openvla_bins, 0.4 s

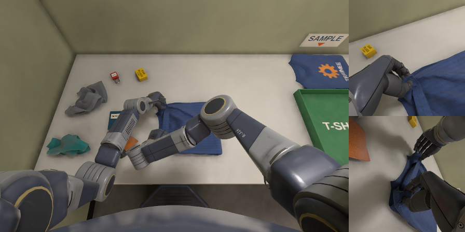R -58 129 803, 34 44 83, 0 -89 47, 2, tips 16 42 123, 21 60 126, 4 58 125, -12 52 122, -28 54 109. L -55 -51 891, 42 43 80, 0 88 -47, 5, tips 17 -41 122, 20 -61 125, 5 -59 125, -13 -56 122, -28 -57 109. Base. Head 0 62. Camera 807, 0 -47 -88

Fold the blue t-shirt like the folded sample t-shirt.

128 128 128 128 128 128 0 128 128 128 128 128 128 128 128 128 128 128 128 128 128 128 128 128 127 128 128 128 0 128 128 128 128 128 128 128 128 128 128 128 128 128 128 128 128 128 128 128 128
